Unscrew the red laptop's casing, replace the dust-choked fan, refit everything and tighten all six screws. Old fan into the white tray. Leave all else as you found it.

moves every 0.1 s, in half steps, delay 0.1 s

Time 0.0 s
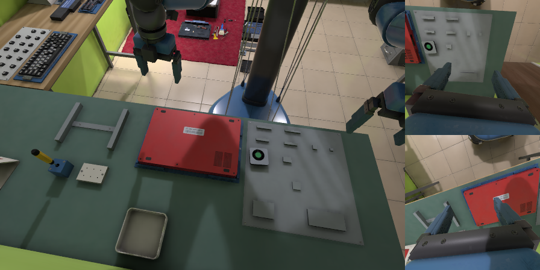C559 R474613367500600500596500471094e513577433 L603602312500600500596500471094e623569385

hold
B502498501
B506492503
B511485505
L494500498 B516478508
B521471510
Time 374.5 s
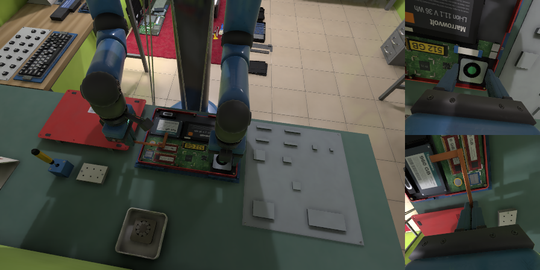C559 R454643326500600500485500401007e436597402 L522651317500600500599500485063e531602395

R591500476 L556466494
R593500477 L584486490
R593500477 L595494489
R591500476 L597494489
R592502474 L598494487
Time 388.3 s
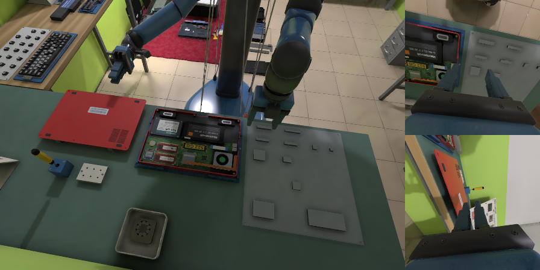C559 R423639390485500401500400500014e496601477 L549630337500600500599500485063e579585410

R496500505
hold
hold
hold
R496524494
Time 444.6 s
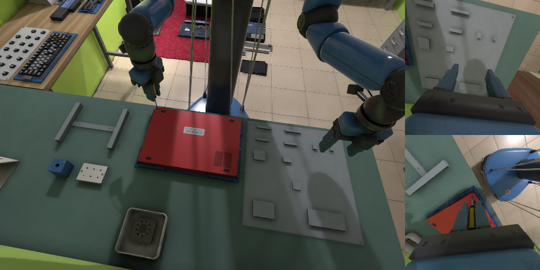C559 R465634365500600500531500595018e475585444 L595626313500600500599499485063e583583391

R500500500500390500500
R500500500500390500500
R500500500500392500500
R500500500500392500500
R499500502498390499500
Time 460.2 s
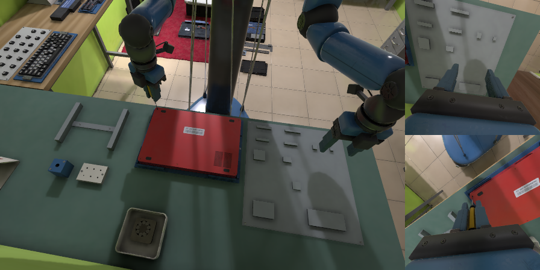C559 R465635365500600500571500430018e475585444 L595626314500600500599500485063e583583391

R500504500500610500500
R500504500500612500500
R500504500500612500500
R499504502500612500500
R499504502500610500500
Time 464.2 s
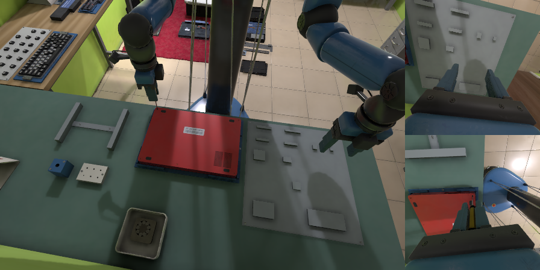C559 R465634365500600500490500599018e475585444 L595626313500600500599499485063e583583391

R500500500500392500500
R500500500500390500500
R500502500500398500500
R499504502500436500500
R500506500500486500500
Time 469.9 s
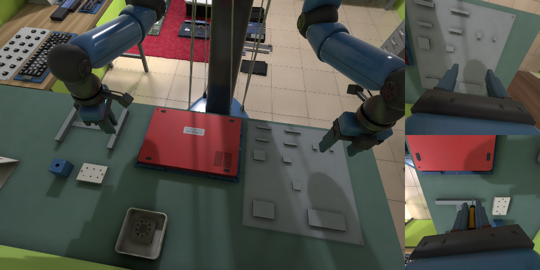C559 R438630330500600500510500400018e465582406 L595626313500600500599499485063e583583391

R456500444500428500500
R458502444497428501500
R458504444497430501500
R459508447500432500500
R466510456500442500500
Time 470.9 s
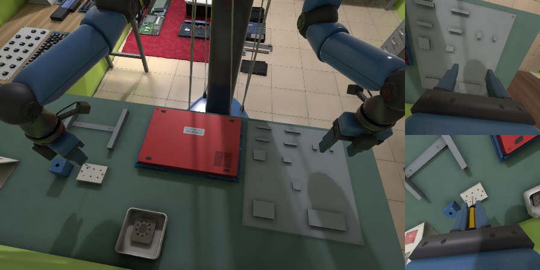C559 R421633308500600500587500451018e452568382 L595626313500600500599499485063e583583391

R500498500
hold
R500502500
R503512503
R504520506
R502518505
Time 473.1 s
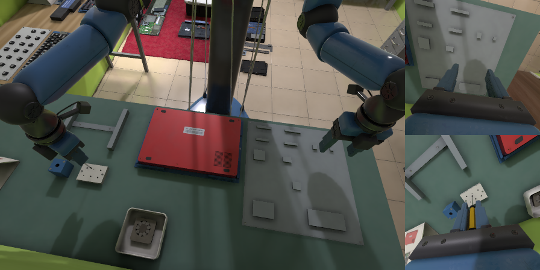C559 R421633308500600500587500451018e452568382 L595626313500600500599499485063e583583391

hold
R511482500500476500500
R525468502500450500500
R545472501500436500500
R563484499500428500500
R574494499500426500500
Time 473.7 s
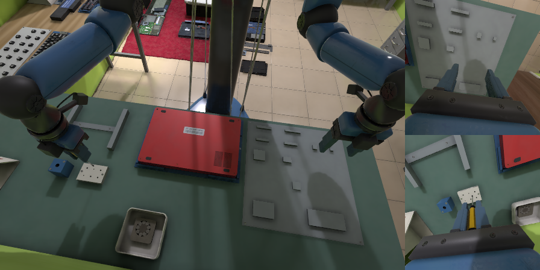C559 R429628308500600499599500487018e457571384 L595626313501600500599499485063e583583391

R576500498500426500500
R575500500501424498500
R574498499501424498500
R576500498500426500500
R576500498500426500500
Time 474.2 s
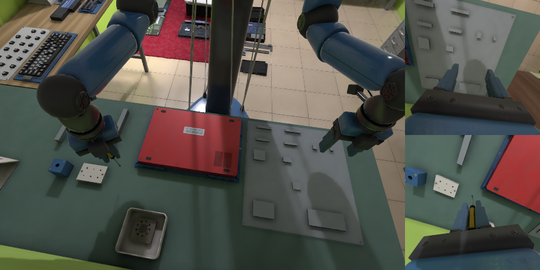C559 R447628308500600500587500550018e464573386 L595626313500600500599499485063e583583391

R575498500500426500500
R575500500500424500500
R575500500501424498500
R576498498501426498500
R576498498500426500500
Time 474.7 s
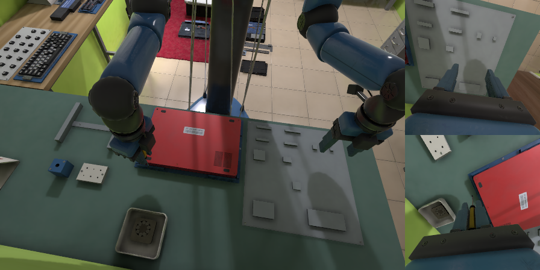C559 R470628308500600500525500597018e473574387 L595626313500600500599499485063e583583391

R575500500500426500500
R574500499498426499500
R574500497498426499500
R576498498501426498500
R575498500501424498500
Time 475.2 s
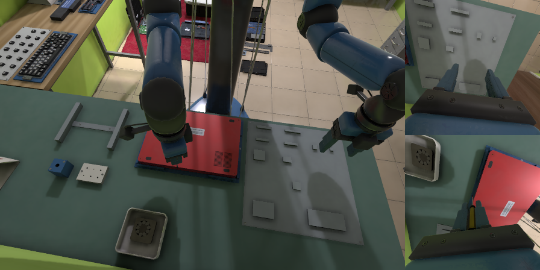C559 R489628307500600499462500592018e479574387 L595626313500600500599499485063e583583391

R575498500500424500500
R576500498500426500500
R574500497498426499500
R576500498498426499500
R575502500500426500500
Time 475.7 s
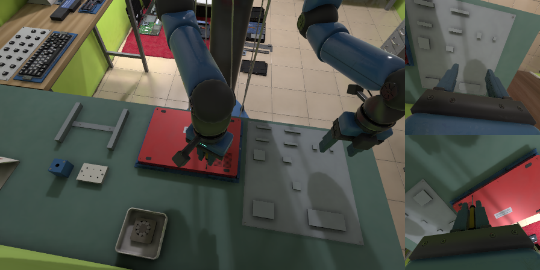C559 R512628307500600500407500537018e489570383 L595626313500600500599499485063e583583391

R572504499501428498500
R560508500501438498500
R548506500500452500500
R526502500500472500500
hold
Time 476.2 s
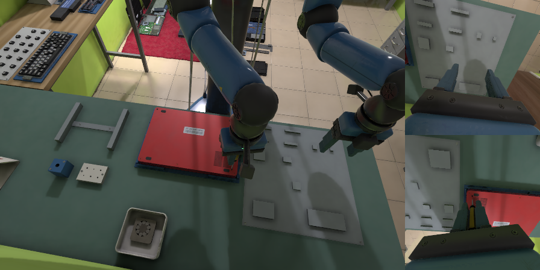C559 R529630307500600500402500481018e497566379 L595626313500600500599499485063e583583391

hold
hold
hold
R500500500
hold
R501506496
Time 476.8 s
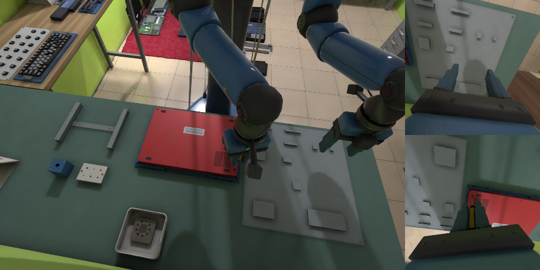C559 R529630307500600500402500480018e497566379 L595626313500600500599499485063e583583391

R504512495
R504512495
R501508498498500499500
R500506500
R499506502
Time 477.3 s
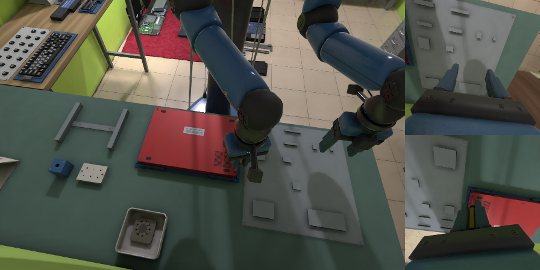C559 R530633306500600500402500480018e497565378 L595626313500600500599500485063e583583391

hold
R500502500
R500502500
R500502500
R500502500
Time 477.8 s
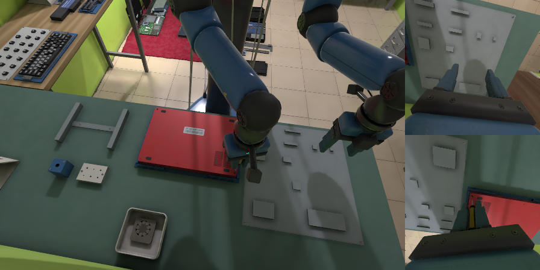C559 R530634306500600500402500480018e497565378 L595626313500600500599499485063e583583391

hold
hold
R500498500
R500496500
hold
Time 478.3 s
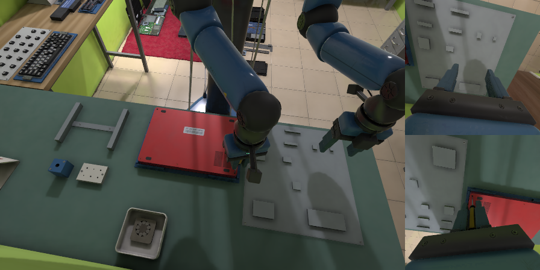C559 R530634306500600500402500480018e497565378 L595626313500600500599499485063e583583391

R499496502
hold
hold
R498502499
hold
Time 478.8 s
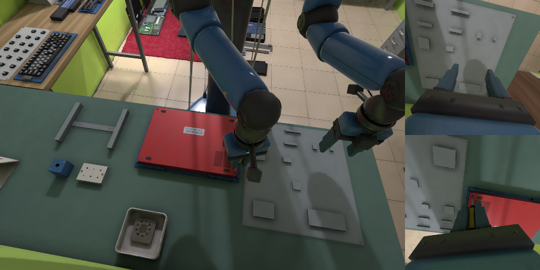C559 R530633306500600500402500480018e497565379 L595626313500600500599499485063e583583391

R500502500
R502502501
hold
R500500500
hold
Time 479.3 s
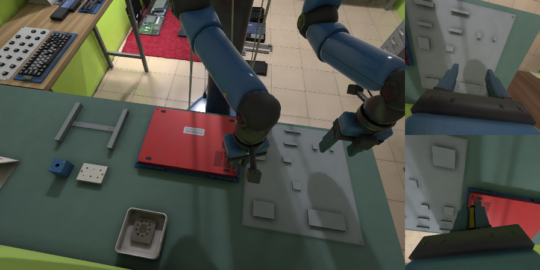C559 R530634306500600500402500480018e497565378 L595626313500600500599499485063e583583391

hold
R500500500
R500502500
R500504500
R500504500500508500500
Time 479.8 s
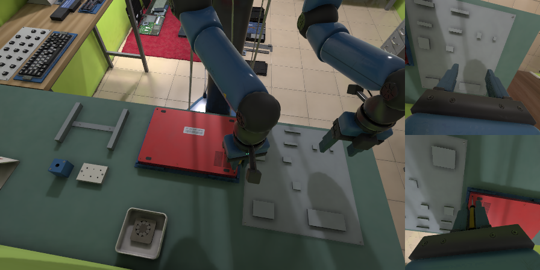C559 R530634306500600500402500480018e497565378 L595626313500600500599499485063e583583391

R500504500500544500500
R500504500500582500500
R502504501500598500500
R502504501500602500500
R502504501500604500500
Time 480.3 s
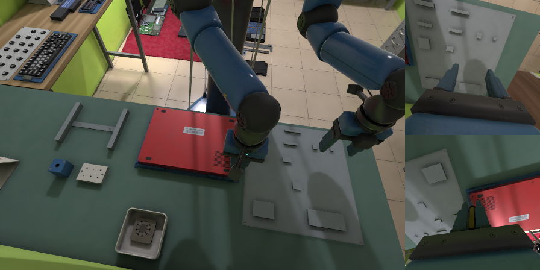C559 R530634306500600500405500531018e497564378 L595626313500600500599499485063e583583391

R500504500501604498500
R500504500499602497500
R500504500500602500500
R502504501500602500500
R502504501500604500500
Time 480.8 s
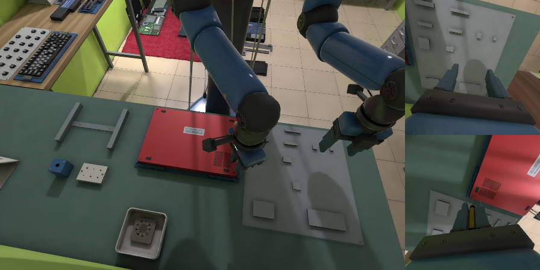C559 R530634306500600500472500596018e497564378 L595626314500600500599499485063e583583391

R500504500500604500500
R500504500501604498500
R500504500499602497500
R501504503500602500500
R501504503500604500500
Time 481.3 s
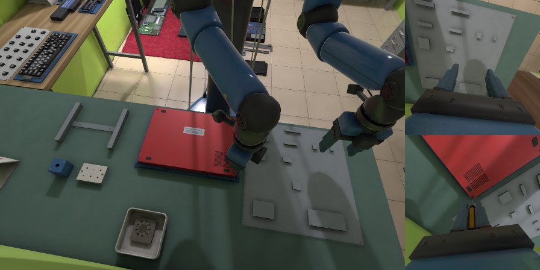C559 R530634305500600500571500571018e497564378 L595626313500600500599499485063e583583391

R500504500500604500500
R500504500501602498500
R500504500501604498500
R499504502500604500500
R501504503500602500500
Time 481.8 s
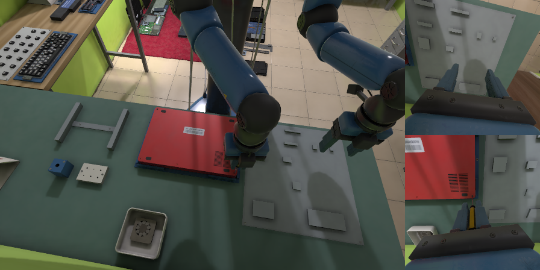C559 R530634305500600500598500481018e497564378 L595626313500600500599499485063e583583391

R501504503500604500500
R501504503501604498500
R499504502499602497500
R500504500500602500500
R500504500500604500500
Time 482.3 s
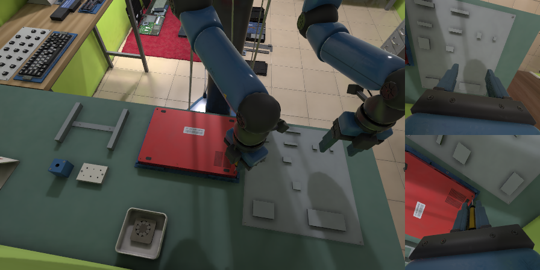C559 R529634306500600499540499408018e497564378 L595626313500600500599499485063e583583391

R502504501500604500500
R502504501498604499500
R502504501498604499500
R499504502501602498500
R499504502501596498500
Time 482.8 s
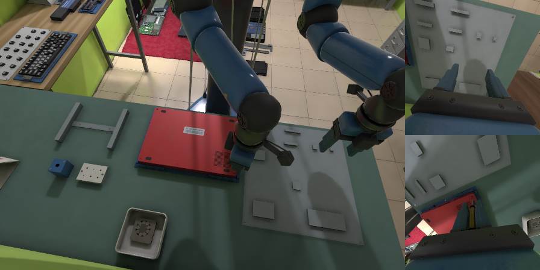C559 R530634306500600500446499416018e497564378 L595626313500600500599499485063e583583391

R499504502500560500500
R502504501500522500500
hold
hold
R499498502
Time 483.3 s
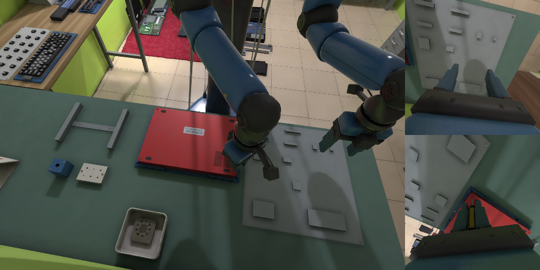C559 R530634306500600500419500441018e497564378 L595626313500600500599499485063e583583391

R499492502500492500500
R500492500500454500500
R502494501500412500500
R500496500500394500500
R499498502500392500500
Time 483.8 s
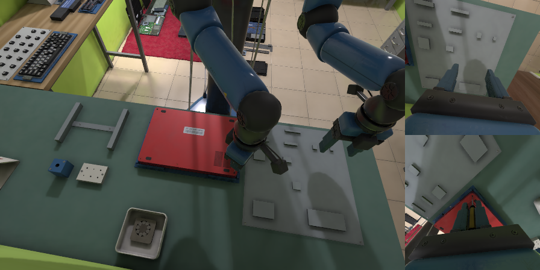C559 R530633306500600500454500411018e497565378 L595626313500600500599500485063e583583391

R499498502500392500500
R500498500500390500500
R500496500500390500500
R500496500500392500500
R500498500500392500500
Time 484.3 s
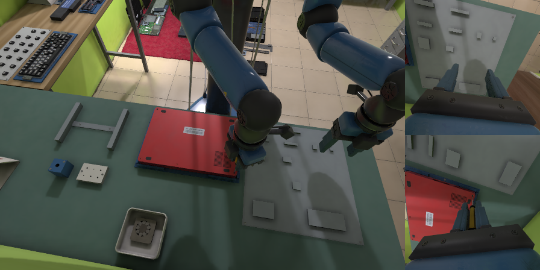C559 R530633306500600499553499415018e497565379 L595626313500600500599499485063e583583391

R500498500500390500500
R499496502500390500500
R499496502500392500500
R500498500500392500500
R500498500500390500500
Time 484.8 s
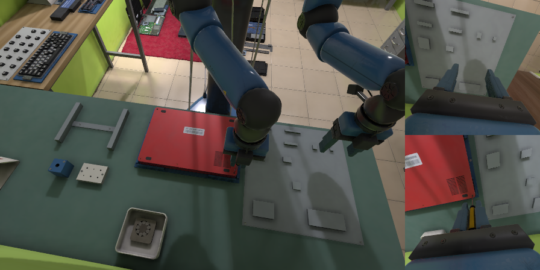C559 R529632306500600500600500492018e497565379 L595626313500600500599500485063e583583391

R501498503500390500500
R501498503499390502500
R500496500499392502500
R500496500500392500500
R499496502500390500500
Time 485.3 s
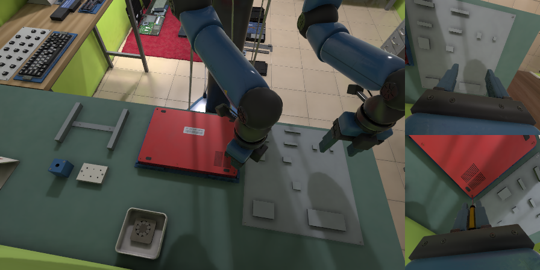C559 R530631306500600500548500588018e497565379 L595626313500600500599500485063e583583391

R499498502500390500500
R499498502500392500500
R499498502500392500500
R499498502500390500500
R500498500500390500500
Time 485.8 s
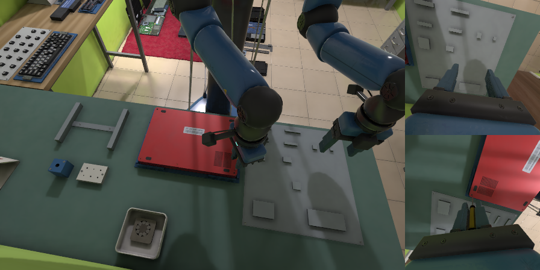C559 R529631306500600500448500586018e497566379 L595626313500600500599499485063e583583391

R500496500500390500500
R500496500498392499500
R499498502498392499500
R499498502500398500500
R499498502500436500500
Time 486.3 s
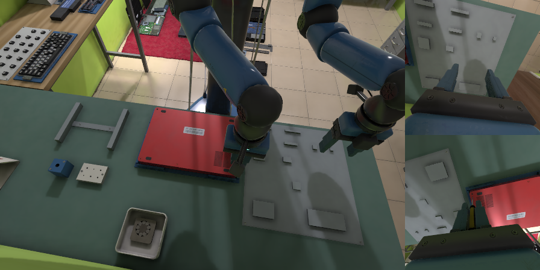C559 R529631307500600499400500499018e497566380 L595626313500600500599500485063e583583391

R500498500500478500500
R500500500
hold
hold
R501508498
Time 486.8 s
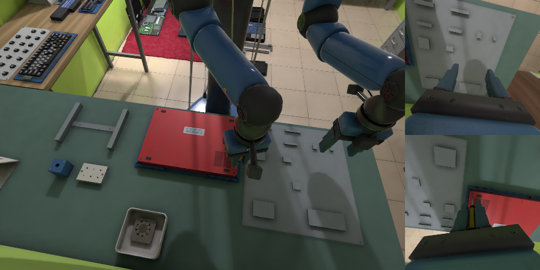C559 R529630306500600500402500481018e497566379 L595626313500600500599500485063e583583391

R501516496
R501514496
R501510498
R500510500
R499508502500506500500
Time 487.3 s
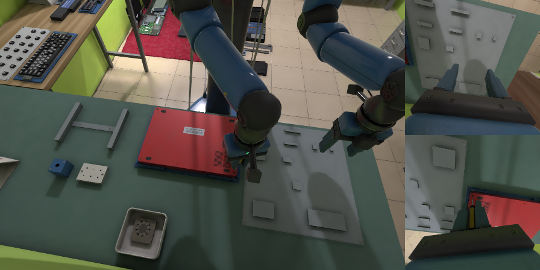C559 R530634306500600500402500481018e497565378 L595626313500600500599500485063e583583391

R499504502500546500500
R500504500500588500500
R500504500500606500500
R500504500500610500500
R499504502500610500500
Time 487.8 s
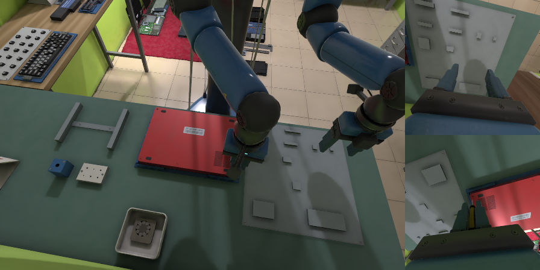C559 R530634306500600499410500544018e497565378 L595626314500600500599499485063e583583391

R499504502500610500500
R500504500501610498500
R500504500503610499500
R502504501500610500500
R501504503500610500500
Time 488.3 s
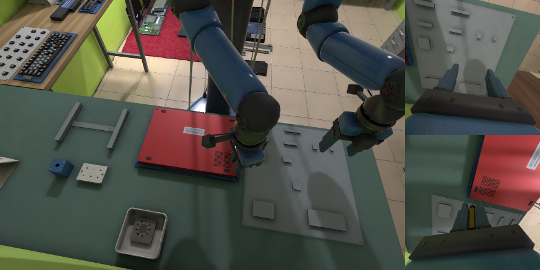C559 R530634306500600500493500600018e497564378 L595626314500600500599499485063e583583391

R501504503501610498500
R499504502501610498500
R499504502500610500500
R500504500500610500500
R500504500501610498500
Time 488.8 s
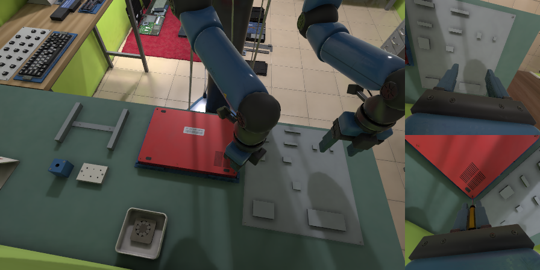C559 R530634306500600499583501556018e497564378 L595626313500600500599499485063e583583391

R499504502501610498500
R499504502501610498500
R501504503500610500500
R501504503500610500500
R501504503501610498500
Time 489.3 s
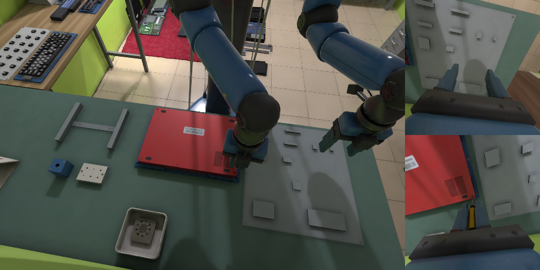C559 R529634306500600499594500467018e497565378 L595626313500600500599499485063e583583391

R499504502501610498500
R499504502501610498500
R499504502501610498500
R501504503500610500500
R502504501500610500500
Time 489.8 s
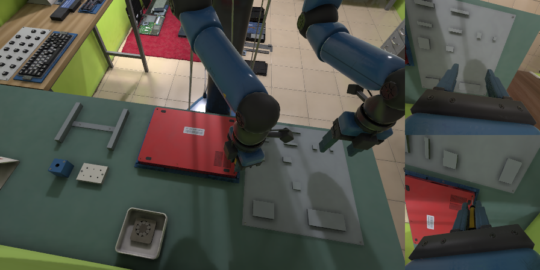C559 R529634306500600499508499400018e497565378 L595626313500600500599499485063e583583391

R502504501501610498500
R502504501501610498500
R499504502500602500500
R499504502500564500500
hold
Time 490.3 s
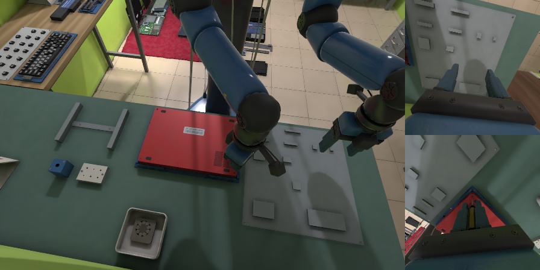C559 R530634306500600500422500437018e497565378 L595626313500600500599499485063e583583391

hold
hold
R501498503
R501494503500494500500
R500494500500454500500
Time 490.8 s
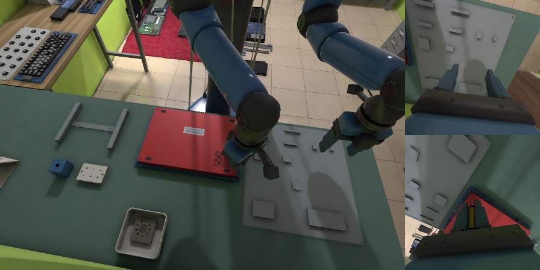C559 R530634306500600500420500440018e497565379 L595626313500600500599499485063e583583391

R500498500500412500500
R500500500500394500500
R500500500500392500500
R500498500500392500500
R500498500500392500500
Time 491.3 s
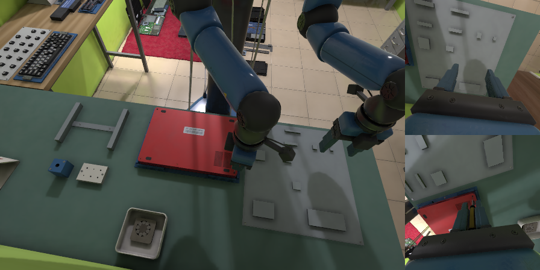C559 R530634306500600499483499401018e497565378 L595626313500600500599499485063e583583391

R500500500500392500500
R500500500500390500500
R500498500500390500500
R500498500502392501500
R500500500500392500500
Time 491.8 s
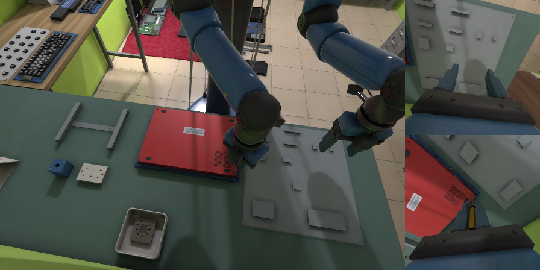C559 R530634306500600500583500444018e497565378 L595626313500600500599499485063e583583391

R499500502500390500500
R499500502500390500500
R500498500500390500500
R500500500500390500500
R500500500500392500500
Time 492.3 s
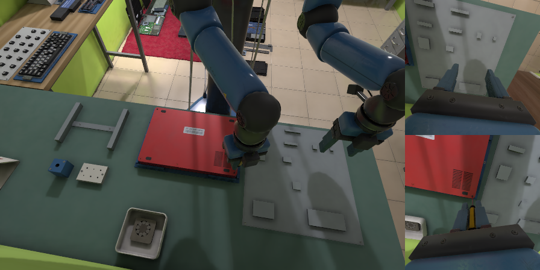C559 R530634306500600500594500534018e497565378 L595626313500600500599499485063e583583391

R500500500500392500500
R500498500500392500500
R499498502500390500500
R499498502500390500500
R501500503500392500500
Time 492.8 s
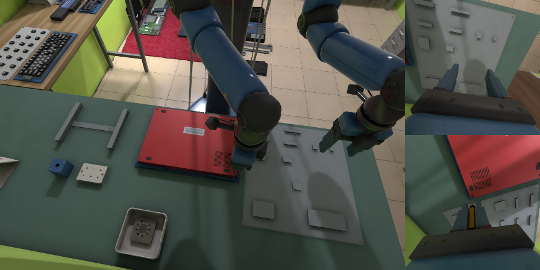C559 R530634306500600500508500600018e497564378 L595626313500600500599500485063e583583391

R502500501498392499500
R500500500498390499500
R497500501500390500500
R500500500500390500500
R500500500500392500500
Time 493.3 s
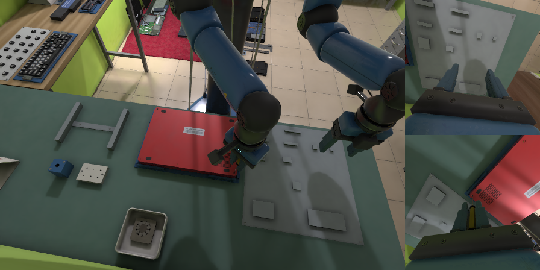C559 R530634306500600500418500557018e497565378 L595626313500600500599500485063e583583391

R500500500500392500500
R500500500500398500500
R500502500500436500500
R499506502500486500500
R500504500500544500500
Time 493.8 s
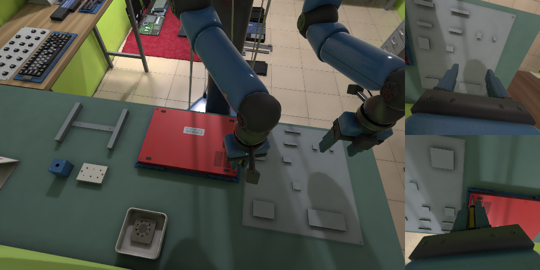C559 R530634306500600500402500482018e497564378 L595626313500600500599500485063e583583391

R500504500500588500500
R500504500500608500500
R500504500500612500500
R499504502500610500500
R499504502500610500500
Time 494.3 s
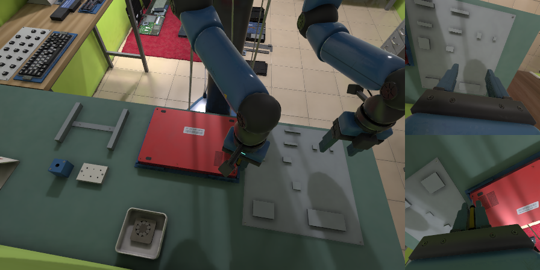C559 R530635306500600500415500553018e497564378 L595626313500600500599499485063e583583391

R499504502500612500500
R500504500500612500500
R500504500500612500500
R500504500500612500500
R500504500500612500500
